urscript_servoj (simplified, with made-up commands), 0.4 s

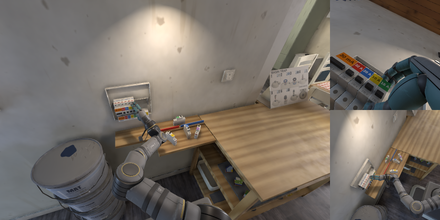R joints -53 81 -66 97 35 -92 49, 630 125 1071, 91 41 2, -8 12 99, 40, tips 17 13 104, 18 66 105, 3 65 104. Torso joints 541. Base. Head -17 38. Camera 15 132 1526, 75 -23 -62, -29 -96 0
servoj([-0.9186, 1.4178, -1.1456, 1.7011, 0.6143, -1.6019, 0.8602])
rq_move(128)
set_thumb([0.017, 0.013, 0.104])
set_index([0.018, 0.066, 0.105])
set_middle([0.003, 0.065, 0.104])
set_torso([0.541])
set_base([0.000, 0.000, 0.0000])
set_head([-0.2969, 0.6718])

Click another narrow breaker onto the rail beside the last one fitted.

servoj([-0.9229, 1.3996, -1.0974, 1.7041, 0.6690, -1.6197, 0.8620])
rq_move(175)
set_thumb([0.014, 0.026, 0.103])
set_index([0.018, 0.060, 0.104])
set_middle([0.003, 0.061, 0.104])
set_base([0.001, 0.000, 0.0002])
set_head([-0.2942, 0.6712])
